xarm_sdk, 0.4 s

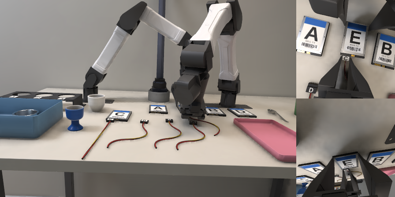R 109 104 14, 43 0 -90, 0 100 0, 69. L 216 87 14, -46 -1 -89, 0 100 -1, 23. Camera 938 -71 224, -97 2 -23, 1 100 4
right.set_servo_cartesian([109.2, 103.5, 14.2, 179.8, 25.4, 179.6])
right.set_gripper_position(783)
left.set_servo_cartesian([215.7, 86.7, 14.0, -179.5, -27.7, 179.5])
left.set_gripper_position(260)

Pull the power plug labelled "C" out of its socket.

right.set_servo_cartesian([110.5, 103.1, 14.1, 179.9, 25.4, 179.5])
right.set_gripper_position(729)
left.set_servo_cartesian([230.8, 85.0, 14.3, -178.6, -24.8, 179.5])
left.set_gripper_position(146)
